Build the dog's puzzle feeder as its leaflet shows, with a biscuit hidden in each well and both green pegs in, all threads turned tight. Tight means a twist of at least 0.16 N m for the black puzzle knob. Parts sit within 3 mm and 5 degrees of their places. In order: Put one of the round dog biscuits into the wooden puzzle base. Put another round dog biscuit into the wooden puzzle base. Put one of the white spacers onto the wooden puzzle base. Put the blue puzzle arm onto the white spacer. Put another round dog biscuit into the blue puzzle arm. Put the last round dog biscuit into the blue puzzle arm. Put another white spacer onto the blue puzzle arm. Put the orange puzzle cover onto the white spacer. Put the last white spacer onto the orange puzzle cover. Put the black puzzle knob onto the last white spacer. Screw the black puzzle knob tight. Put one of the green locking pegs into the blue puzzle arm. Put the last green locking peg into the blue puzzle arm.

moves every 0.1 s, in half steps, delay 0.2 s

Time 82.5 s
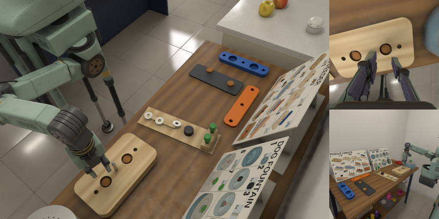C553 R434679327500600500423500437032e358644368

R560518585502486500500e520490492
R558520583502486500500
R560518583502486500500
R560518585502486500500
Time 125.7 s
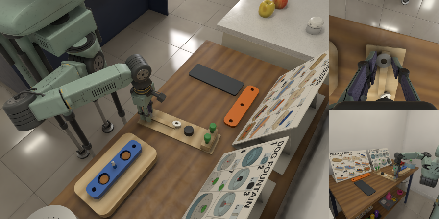C553 R465704393500600500539500592032e383646357

R491430474
R479430452
R470446429
R466466415
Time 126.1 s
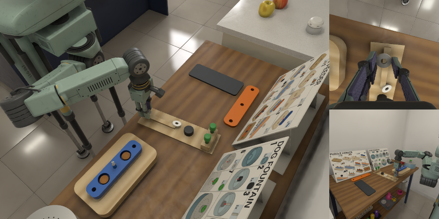C553 R465694391500600500539500592032e380643359

R464480409
R462482405e452504519
R460484405e455488525
R460482405e466494519
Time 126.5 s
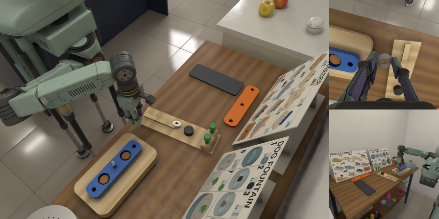C553 R458685374500600500539500592032e370645362

R462484405e476508509
R464484407e482504508
R462484407e484478518
R464486413e488474518
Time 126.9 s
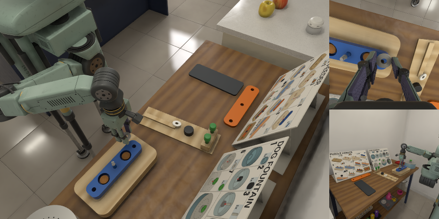C553 R449682354500600501539499592032e363645365

R473502433
R485520458
R492518480
hold
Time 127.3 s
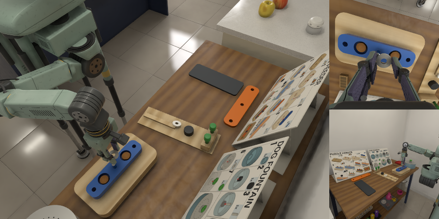C553 R442680337500600501539499592032e361642368

hold
hold
hold
R500514500
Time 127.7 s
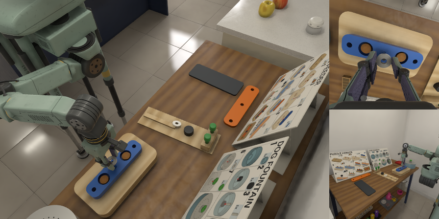C553 R441682334500600500539500592032e360644367

R500526500
R500532500
R500530500
R500534500
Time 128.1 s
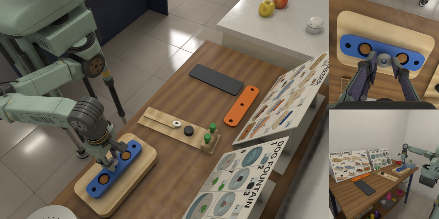C553 R441685334500600500539500592032e360645367

R500532500
R500520500
R500508500500500500511
R500502500
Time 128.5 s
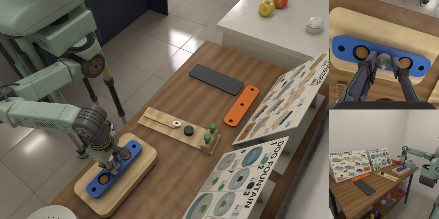C553 R441691334500600500539500592032e359648367

hold
hold
hold
hold
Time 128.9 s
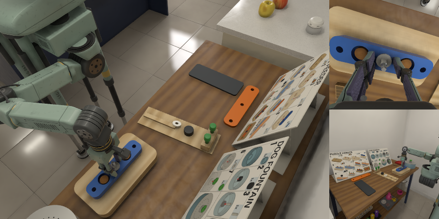C553 R441692334500600500539500592043e358649367

R502470500500500500520
R506442504500498500500
R532436519500490500500
R559448535500482500500
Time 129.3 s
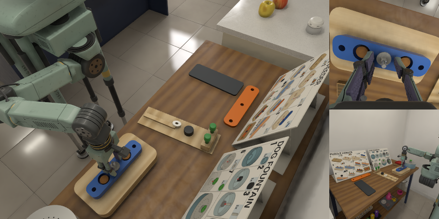C553 R441688334500600500539500592046e359648367

R581472548500474500500
R591494554500470500500
R595506556500470500500
R595508554500470500500
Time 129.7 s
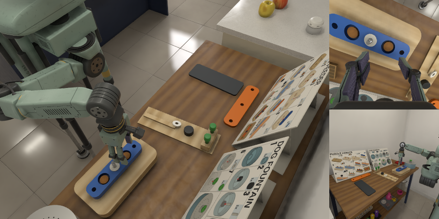C553 R454679342500600500524500597063e368642364

R593508554500470500500
R597506556500468498500
R595506554500470498500
R595506556502470498500
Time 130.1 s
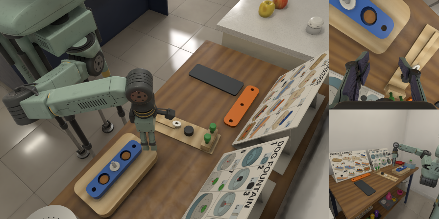C553 R475681354499600500502500600063e385640359

R593508556500470500500
R593508554500470500500
R597506556500468498500
R595506554500470498500
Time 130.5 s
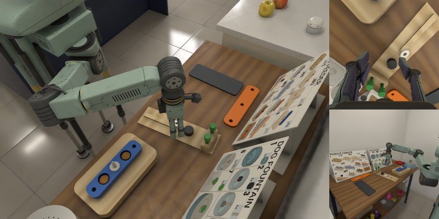C553 R495683365499600500479500598063e405640356

R593506554500470498500
R595508556500470498500
R595508556500470498500
R597506556500470498500
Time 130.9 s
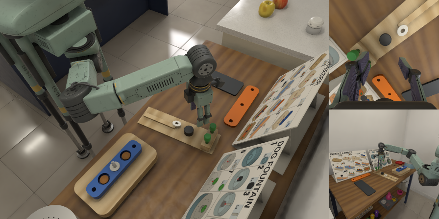C553 R515684377499600500458499591063e426641359

R593506554500470498500
R593508554498470498500
R595508554498468498500
R595510554500470498500
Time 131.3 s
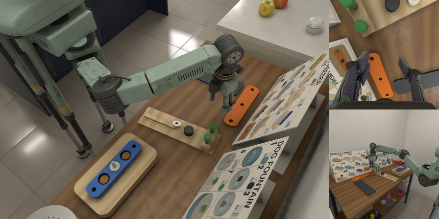C553 R536685389499600501439499579063e447643367

R589522550500472498500
R581540546500474498500
R553556529498482498500
R526558511
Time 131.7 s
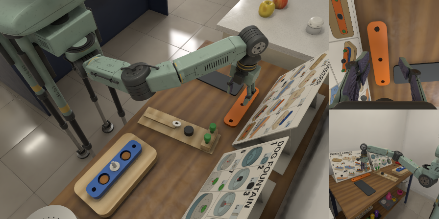C553 R555689400499600501423499564063e467646381

R508536500500498496500
hold
hold
hold
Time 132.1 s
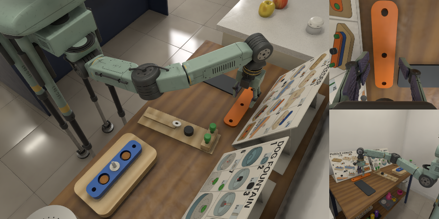C553 R561698403500600500419500559063e473651386

R500522498
R500540500
R500546500
R500534500
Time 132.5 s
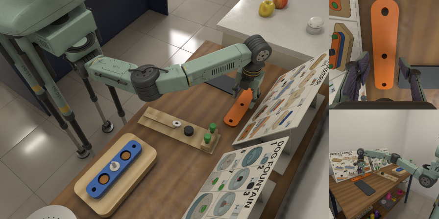C553 R561701403501600500419500559063e473652385

R500520500
R500508500
R500502500
R500500500500500500485
